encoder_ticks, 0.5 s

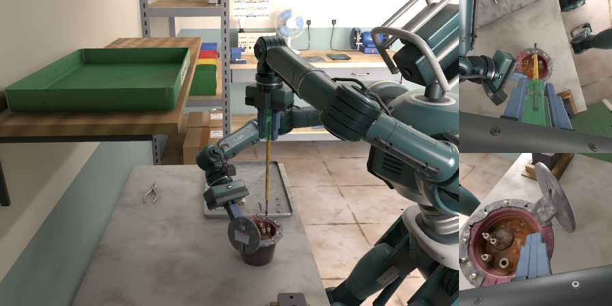R joints 81 15 -91 61 -50 74 -92, 495 39 100, -37 62 -69, 80 59 10, 0. L joints 119 9 -88 78 -63 101 -54, 422 -19 335, -1 -1 -100, -80 60 0, 23. Torso joints 350. Base. Camera 568 956 703, -5 -92 -39, -100 5 -1
2974,2220,1017,2739,1484,2894,1002,0,3399,2148,1046,2938,1336,3199,1434,23,350,0,0,2048

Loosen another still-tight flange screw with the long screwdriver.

2971,2215,1013,2727,1480,2897,1000,0,3380,2153,1038,2955,1326,3185,1345,0,350,0,0,2048
